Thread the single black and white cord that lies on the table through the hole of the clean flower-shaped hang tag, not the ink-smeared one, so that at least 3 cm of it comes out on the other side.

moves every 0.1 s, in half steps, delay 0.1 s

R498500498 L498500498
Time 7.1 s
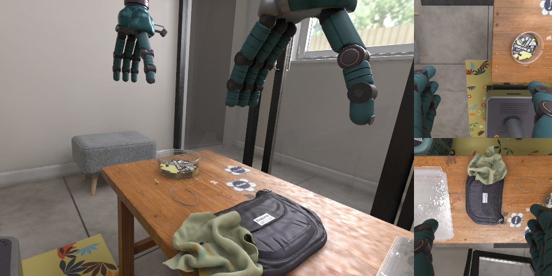C514 R542502357500600501436499576202t500381732i537616735m500616735r463616735e486337301 L435494464500600500564500423201t500620732i537383734m500383734r463383734e379322419

Li500497499r500497499
Li500483493r500483493
Li500472487r500472487
Li500462478r500462478
Li500473482r500473482
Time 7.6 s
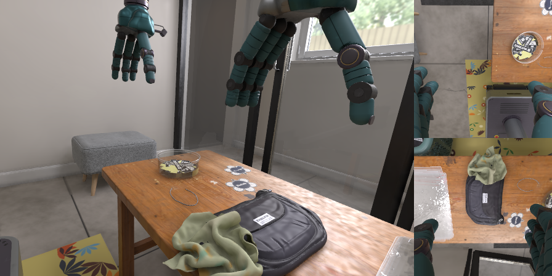C514 R542502357500600501436499576202t500381732i537616735m500616735r463616735e486337301 L435494464500600500564500423201t500620732i537362726m500383734r463362726e379322419

Li500481485r500481485
Li500490491r500490491
Li500494495
Lr500497498
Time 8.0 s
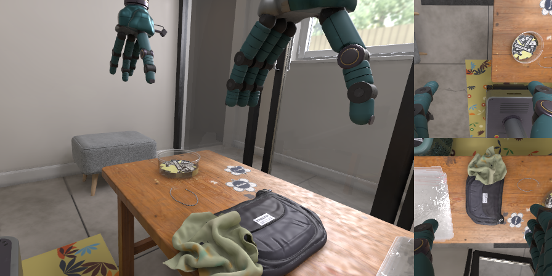C514 R542502357500600501436499576202t500381732i537616735m500616735r463616735e486337301 L435494464500600500564500423201t500620732i537338708m500383734r463338708e379322419

Ri500504499r500504499
Ri500517493r500517493
Ri500528487r500528487
Ri500537478r500537478
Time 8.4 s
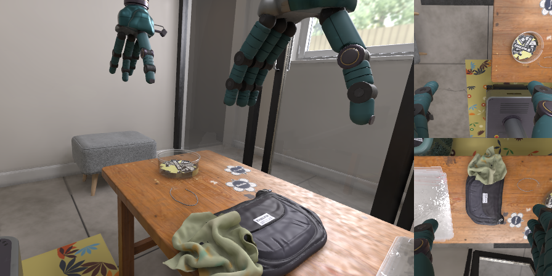C514 R542502357500600501436499576202t500381732i537626731m500616735r463626731e486337301 L435494464500600500564500423201t500619732i537336707m500383734r463335706e379322419

hold
Ri500520485r500520485
Ri500511491r500511491
hold
